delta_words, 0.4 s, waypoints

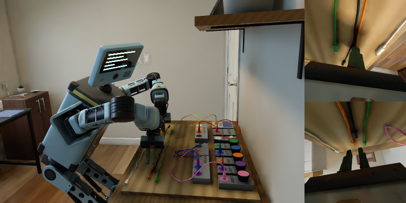R -38 559 1062, -13 67 -73, 99 0 -17, 19. L 40 596 1562, 6 94 33, -99 1 17, 0. Base. Camera 631, -1 25 97, 100 6 0

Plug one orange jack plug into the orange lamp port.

R right 0 L up 25 near 1 tipaway 11 cw 1 tipright 2 B500500500
